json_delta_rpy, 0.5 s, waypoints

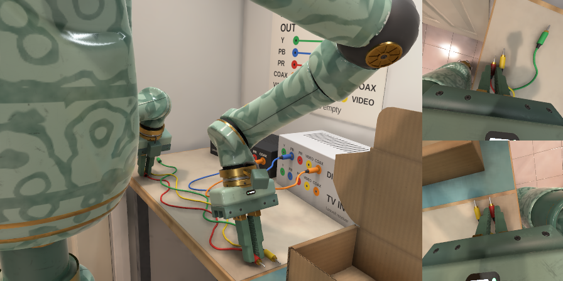R 294 -200 19, -7 -34 -94, -98 20 0, 10. L 375 266 20, 5 34 -94, 99 -15 -1, 10. Base. Camera -150 -567 384, 65 70 -28, 73 -68 1

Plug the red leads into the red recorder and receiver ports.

{"right": {"position": {"x": 68.8, "y": 48.6, "z": 92.8}, "rotation": {"roll": 0.4, "pitch": -0.1, "yaw": 28.0}, "grip": 0.00}, "left": {"position": {"x": 72.1, "y": -57.0, "z": 56.9}, "rotation": {"roll": 0.2, "pitch": 0.0, "yaw": -30.0}, "grip": 0.00}}
